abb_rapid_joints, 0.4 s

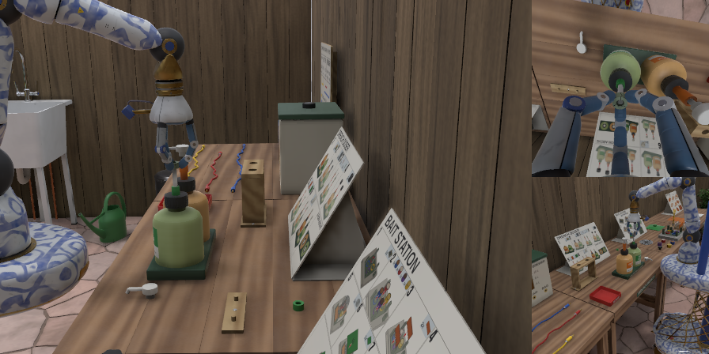R joints -1 6 18 107 -2 67 -48, 424 116 254, 0 0 -100, 38 93 0, 16, tips 0 -17 146, 14 8 146, -13 8 147. Torso joints 508. Base. Camera 645 -1099 549, -1 96 -26, 100 1 -2
MoveAbsJ [-0.8,6.1,18.1,107.4,-2.2,66.8,-48.1], vmax, fine, tool0;
g_MoveTo 16.2;
Set_thumb [0.0,-16.8,146.0];
Set_index [14.2,8.1,146.2];
Set_middle [-13.2,7.7,146.6];
Set_torso [508.3];
Set_base [0.0,0.0,0.0];

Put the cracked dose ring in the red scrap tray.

MoveAbsJ [-2.6,5.1,19.3,97.8,-1.8,77.5,-45.6], vmax, fine, tool0;
g_MoveTo 0.9;
Set_thumb [0.0,-6.9,141.0];
Set_index [2.2,1.0,139.2];
Set_middle [-0.1,-0.5,138.6];
Set_base [0.2,-0.2,0.0];
